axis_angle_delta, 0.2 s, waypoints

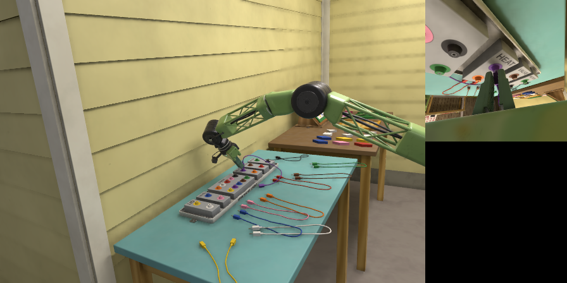R 1056 -111 877, -29 -48 -83, 86 -51 0, 10. Base. Camera 367 1144 1400, 54 -80 -26, -84 -54 -8

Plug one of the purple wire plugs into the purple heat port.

position: 0.1 0.0 -1.1; rotation: 0.84 -0.49 0.22 0.5; gripper: 0.0
base: 0.0 0.0 0.0
